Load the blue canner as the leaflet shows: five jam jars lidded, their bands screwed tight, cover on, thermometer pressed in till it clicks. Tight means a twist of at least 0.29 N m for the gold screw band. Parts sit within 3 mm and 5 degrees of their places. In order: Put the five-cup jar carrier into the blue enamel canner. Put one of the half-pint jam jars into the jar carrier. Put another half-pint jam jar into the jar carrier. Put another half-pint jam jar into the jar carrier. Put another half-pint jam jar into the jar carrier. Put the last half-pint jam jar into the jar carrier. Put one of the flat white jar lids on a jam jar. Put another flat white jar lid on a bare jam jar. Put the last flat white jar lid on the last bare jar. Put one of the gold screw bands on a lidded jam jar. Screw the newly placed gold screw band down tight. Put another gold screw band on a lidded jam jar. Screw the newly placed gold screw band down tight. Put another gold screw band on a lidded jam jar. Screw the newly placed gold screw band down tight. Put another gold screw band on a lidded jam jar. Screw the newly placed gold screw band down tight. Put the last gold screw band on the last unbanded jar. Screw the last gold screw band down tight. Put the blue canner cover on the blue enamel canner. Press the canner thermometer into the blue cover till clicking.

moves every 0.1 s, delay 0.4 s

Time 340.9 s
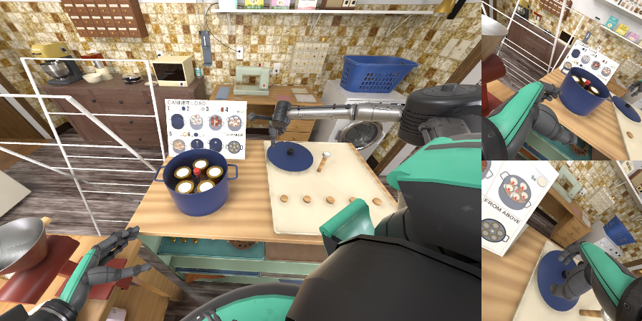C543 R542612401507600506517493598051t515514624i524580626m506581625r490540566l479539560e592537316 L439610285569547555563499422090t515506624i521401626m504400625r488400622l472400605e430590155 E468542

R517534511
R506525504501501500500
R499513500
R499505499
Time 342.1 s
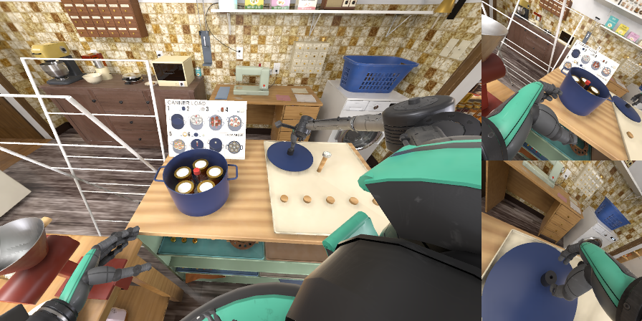C543 R570631416503599510532490594052t515514624i524580626m506581625r490540566l479539560e588543319 L439610285569547555563499422090t515506624i521401626m504400625r488400622l472400605e430590155 E468542

R499515500t500512500i500488500m500488500
R500508500t500511500i500488500m500488500
Rt500510500i500489500m500489500
Rt500498500i500494500m500495500
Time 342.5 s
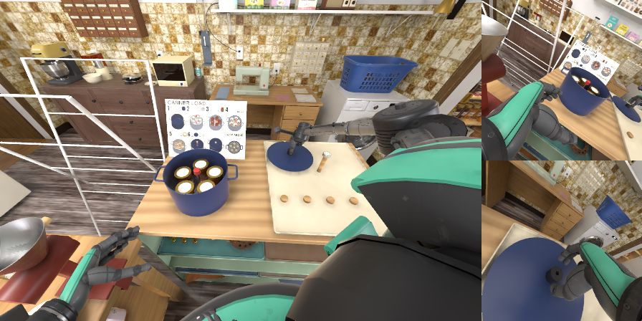C543 R570639416503599510532490594050t515515624i523579626m506580625r490540566l479539560e586546320 L439610285569547555563499422090t515506624i521401626m504400625r488400622l472400605e430590155 E468542

Rt500501499i500498499m501500500
Rt501511497i499494498m500496498r500500499l500500499
Rt502522494i498490497m500492497r500500497l501500497
hold
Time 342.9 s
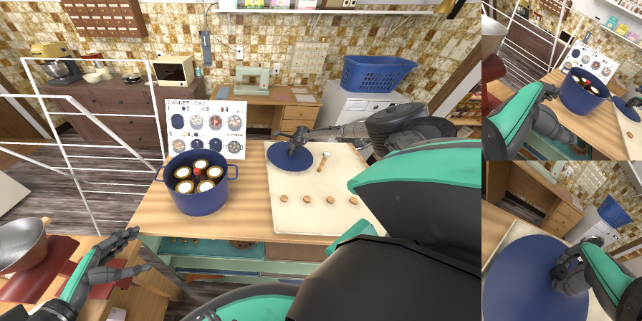C543 R570642416503599510532490594028t515524625i524567626m506567626r490540566l479539560e584548321 L439610285569547555563499422090t515506624i521401626m504400625r488400622l472400605e430590155 E468542

R500497500r500500497
R500493500i499490497r500500497l501500497
R500488500t502520495i499489497m500491497e504492499
R500479500t502523493i498487496m499490496r500500497
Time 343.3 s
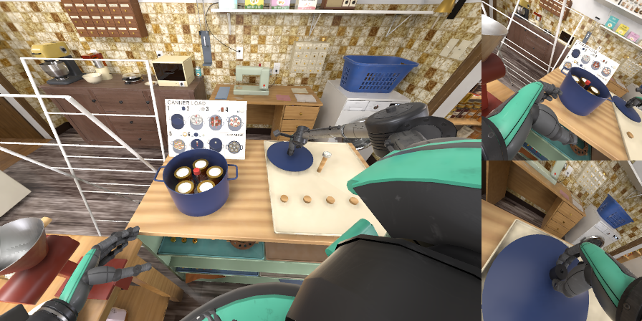C543 R570642416503599510532490594026t515525624i524566626m506566625r490540564l479539558e584548321 L439610285569547555563499422090t515506624i521401626m504400625r488400622l472400605e430590155 E468542

R500471499t502525492i498486496m499489495r500500497l500500498
R499460498t502526492l500500498
R497452497r499501498l500501498
R492446495r499501498
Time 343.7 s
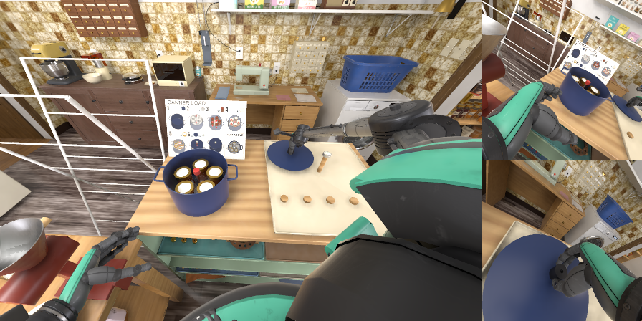C543 R570639416503599510532490594026t515525624i524566626m506566625r491540561l480539555e584547321 L439610285569547555563499422090t515506624i521401626m504400625r488400622l472400605e430590154 E468542

R486445491
R477447486r500501499l500501499
R469452481
R460460476500499500500
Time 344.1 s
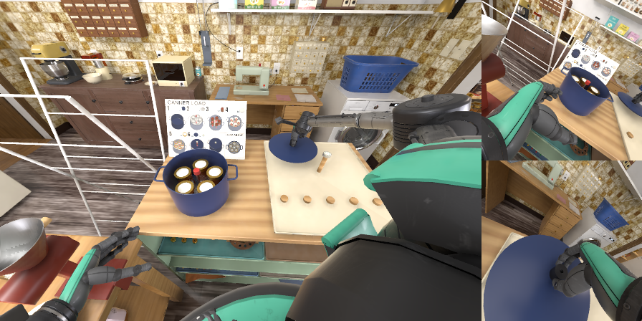C543 R569623415503599510532490594025t515525624i524565626m505565625r490540558l479540552e591542317 L439610285569547555563499422090t515506624i521401626m504400625r488400622l472400605e430590155 E468542

R452469472r500501499l500501499
R446479469500498500500e495493506
R441487466e490493510
R440491465e485493514
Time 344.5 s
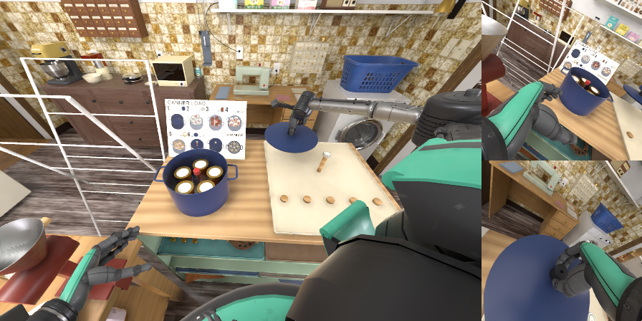C543 R559604409503599510532489594025t515525624i524565626m505565625r490541557l479541551e597538312 L439610285569547555563499422090t515506624i521401626m504400625r488400622l472400605e430590155 E468542

R439496464499498500500e479495517
R439497465e474494518
R438498464499498501500e467493521
R439498465e464493521
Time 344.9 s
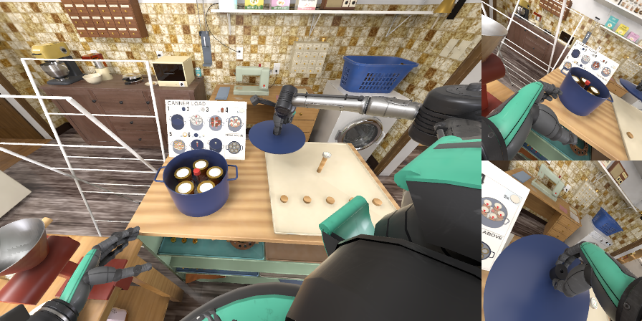C543 R538597397503599511530489595025t515525624i524565626m505565625r490542556l478542551e595536313 L439610285569547555563499422090t515506624i521401626m504400625r488400622l472400605e430589155 E468542

R441497465500498500500e461494520
R445498467e458495518
R449498469500499500500e459495515
R456499473500499501500e464496511
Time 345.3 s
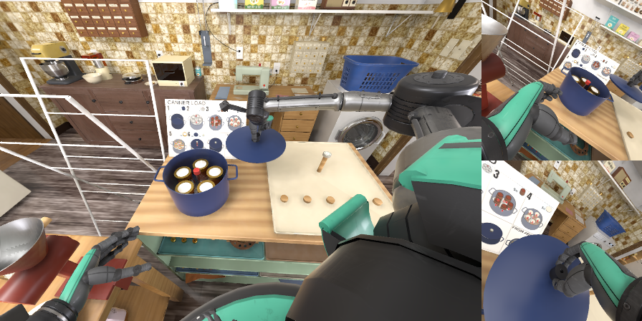C543 R514596382503599510528490595025t515525624i524565626m505565625r490542556l478542551e585533321 L439610285569547555563499422090t515506624i521401626m504400625r488400622l472400605e430590155 E468542

R464498477
R473498483500499500500
R481498488
R488498493t504526492r499501500
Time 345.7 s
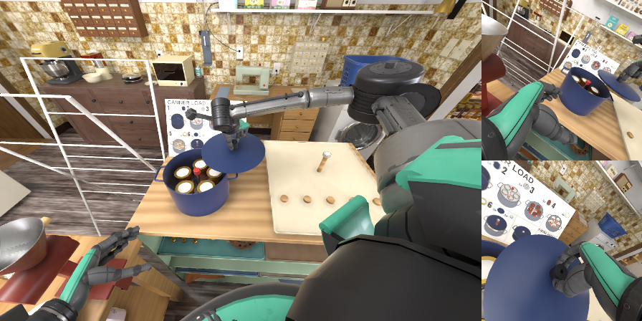C543 R492596370503599510527489596025t515525624i524565626m505565625r490542556l478542551e569531328 L439610285569547555563499422090t515506624i521401626m504400625r488400622l472400605e430590155 E468542

R494498496
R497498498
hold
hold
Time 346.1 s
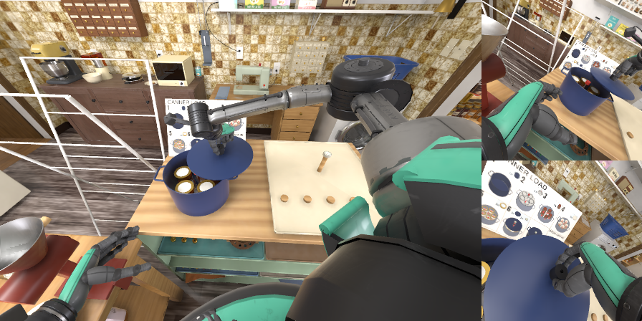C543 R482596364503599510526489596025t515525624i525565626m505565625r490542556l478542551e558531331 L439610285569547555563499422090t515506624i521401626m504400625r488400622l472400605e430590155 E468542

hold
R494499498
R487500496499500501500
R479501493t502526491i497486495
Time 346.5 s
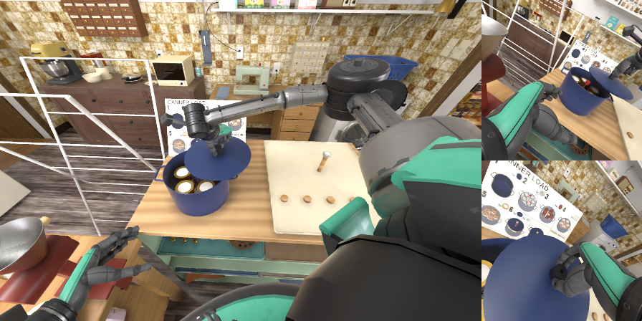C543 R480596363503599510526489596025t516525624i525565626m505565625r489543556l478542551e556531331 L439610285569547555563499422090t515506624i521401626m504400625r488400622l472400605e430590155 E468542

R473502492
R466503490499500501500e467500501
R463504489 Le499499500
R467507490
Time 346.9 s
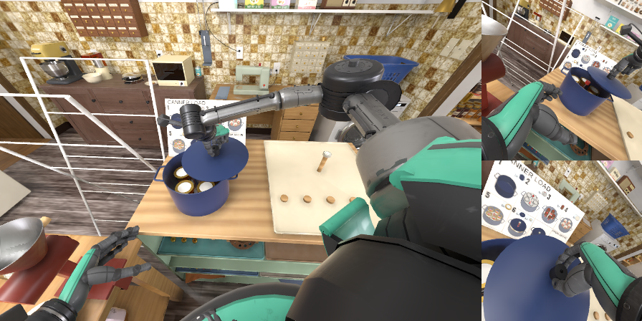C543 R477596362502600509526490596025t516525624i525565626m505565625r489543556l478542551e554531331 L439610285569547555563499422090t515506624i521401626m504400625r488400622l472400605e430590155 E468542

R474508493500499501500
R487514496
R496512499
R501511500
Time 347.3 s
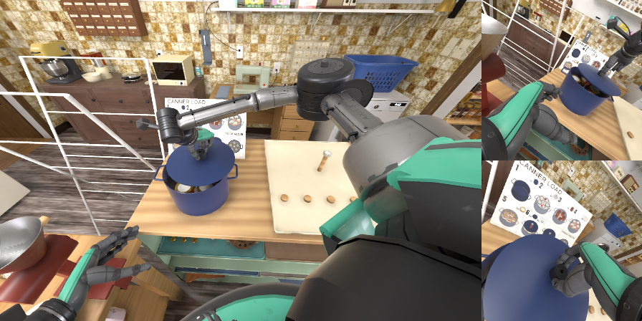C543 R464598358501600508526492596025t516525624i524566625m505565625r489543556l478542551e542532332 L439609285569547555563499422090t515506624i521401626m504400625r488400622l472400605e430590155 E468542

R500508500
R500506499
R500505499
R500503499
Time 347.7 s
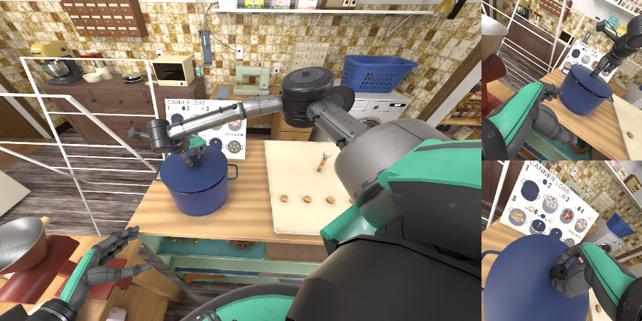C543 R459604357501600508525492596025t516525624i524566625m505565625r489543556l478542551e535535331 L439610285569547555563499422090t515506624i521401626m504400625r488400622l472400605e430589155 E468542

hold
Rt501525492m501490496
hold
hold
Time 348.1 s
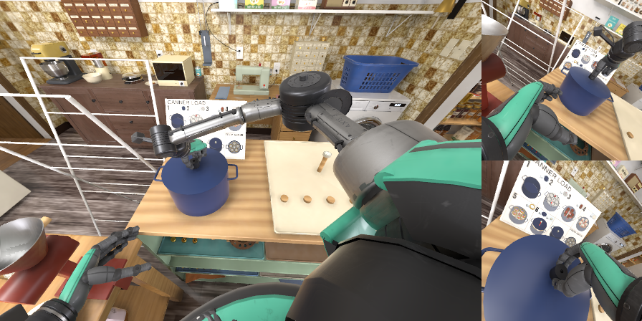C543 R459607357501600508525492596025t516525624i524566625m505565625r489543556l478542551e534537331 L439610285569547555563499422090t515506624i521401626m504400625r488400622l472400605e430589155 E468542

R500498500
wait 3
R500500500t500516496i499491498m500494498
Rt500503500i500498500m500499500
Rt500499500i500501500m500501500
Rt500499500i500502500m500501500
Rt500499500m500502500
Rt500498500i500502500m500502500
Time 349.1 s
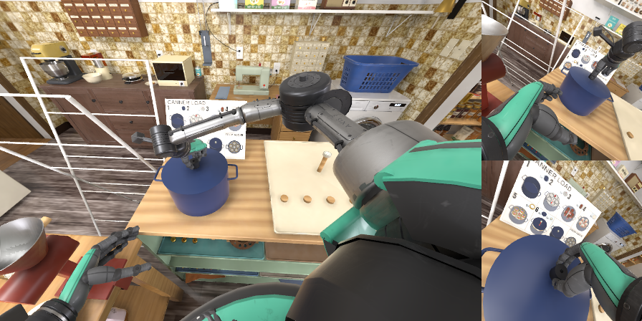C543 R458608357500600508525492596026t516525624i524566626m506566625r489543556l478542551e534537331 L439610285569547555563499422090t515506624i521401626m504400625r488400622l472400605e430589155 E468542

Rt500494500i499507500m500507500r500499502l500499502
Rt500495500r501497504l500499503
Rt500497500r500498506l501498506
Rt499500500i500501500m500501500r500499504l501499503
R500496500r500500502
R501487499r500500502l500500502
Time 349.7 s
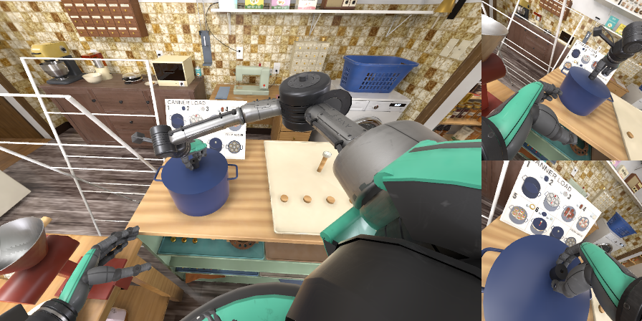C543 R458608357500600508525492596032t516522625i524569626m506569625r489543556l478542551e534537331 L439610285569547555563499422090t515506624i521401626m504400625r488400622l472400605e430589155 E468542

R508478501499501500500
R523472504499502500500t500501500r500500502
R541474509499502500500t500498500i500503500m500503500r500500502l500500502
R556484512499503500500r500500502e555489501
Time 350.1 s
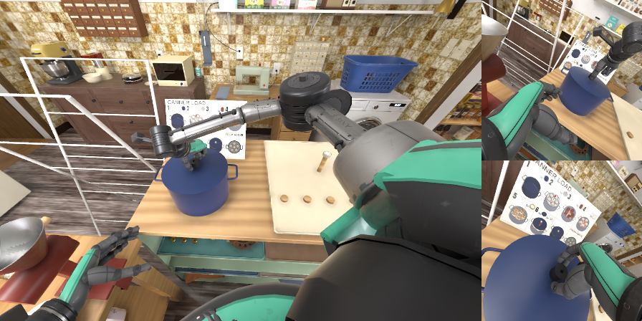C543 R458608357500600508525492596041t515518625i523575626m506574625r490540562l479540556e534537331 L439610285569547555563499422090t515506624i521401626m504400625r488400622l472400605e430589155 E468542

R566495514499503500500r500500502e561493495
R570500515499503500500e565497490
R570501515498504499500l501499501
R569501515498504499500
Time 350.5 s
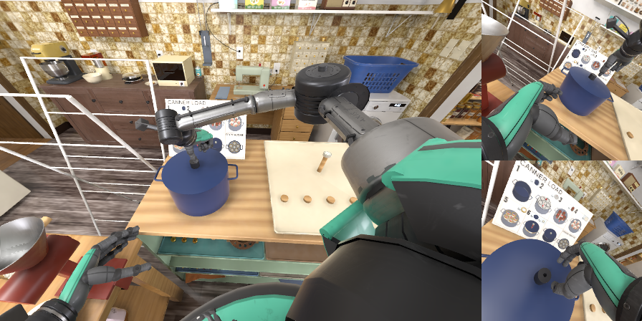C543 R467597359500600507527493596041t515519625i524575626m506575625r490540564l478540558e544533332 L439610285569546555563499422090t515506624i521401626m504400625r488400622l472400605e430589155 E468542

R569501515499504500500
R569501515499503500500
R569501514499503500500
R569501514499504499500
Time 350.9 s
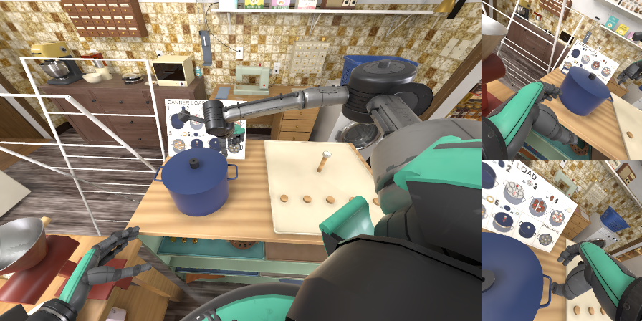C543 R494596364500600506531494595045t515517625i524577626m506577625r490540566l478540559e569531328 L439610285569547555563499422090t515506624i521401626m504400625r488400622l472400605e430589155 E468542

R570501514499504499500
R569501514499504500500
R569501515499504500500
R570501515499503500500e523510462
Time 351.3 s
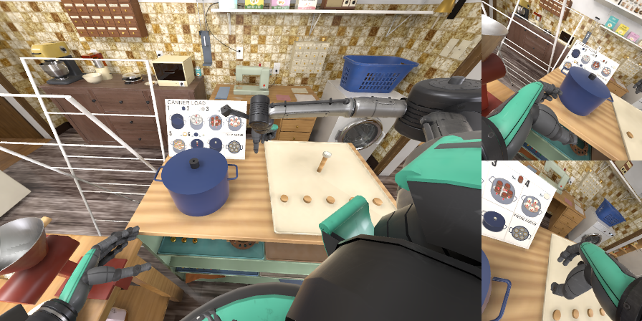C543 R522597370500600504535496593045t515517625i524577626m506577625r490540566l479539560e593535316 L439610285569547555563499422090t515506624i521401626m504400625r488400622l472400605e430589155 E468542

R570501514499503500500e519511466
R569501514499504500500e515510470
R568503514499504500500e510505478
R567509514499503500500e507503483
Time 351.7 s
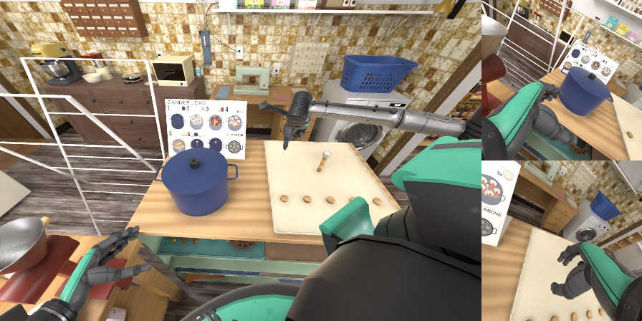C543 R547597375500600503540497592045t515517625i524577626m506577625r490540566l479539560e607539300 L439610285569547555563499422090t515506624i521401626m504400625r488400622l472400605e430589155 E468542

R562517513499503500500e505503487
R549527510e502503494
R532532507500502500500
R515529504
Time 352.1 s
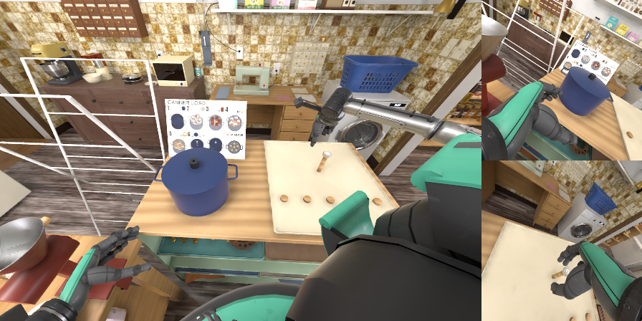C543 R575597381500600501544499590045t515517625i524577626m506577625r490540566l479539560e614542288 L439610285569547555563499422090t515506624i521401626m504400625r488400622l472400605e430589155 E468542

R504520502
R499509500
hold
hold
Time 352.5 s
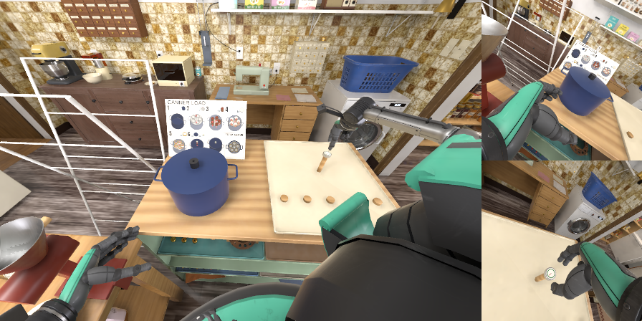C543 R598606386499600500547501588045t515517625i524577626m506577625r490540566l479539560e615543285 L439610285569547555563499422090t515506624i521401626m504400625r488400622l472400605e430589155 E468542

hold
R500500500
hold
hold
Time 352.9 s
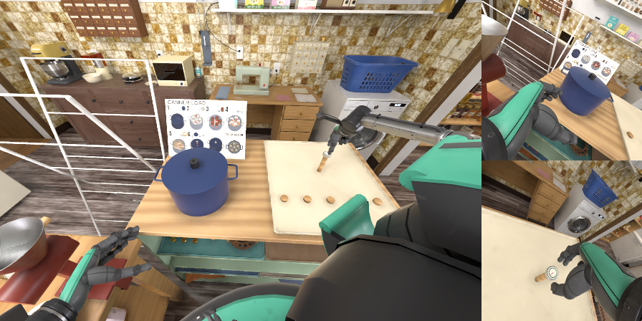C543 R600613387499600500548501588045t515517625i524577626m506577625r490540566l479539560e615543286 L439610285569547555563499422090t515506624i521401626m504400625r488400622l472400605e430589155 E468542

R501505502
R502510504
R502516504
R501518503t500504500i500496500m500497500
R501516501t500509500i500490500m500492500
R500512500t500513500i500487500m500488500
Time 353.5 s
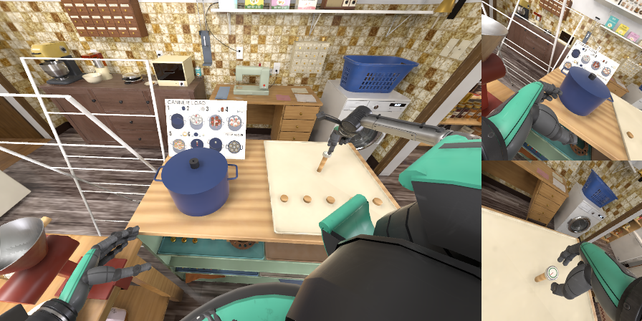C543 R600613387499600500548500588045t515517625i524577626m506577625r490540566l479539560e614543286 L439610285569547555563499422090t515506624i521401626m504400625r488400622l472400605e430589155 E468542

R500506500t500502499i500498499m500497500
Rt501508498i500497499m500498499r500500499l500500499
Rt502519494i499493497m500495497r500500497l500500497
R500501500t503528491i498486496m499489495l501500497
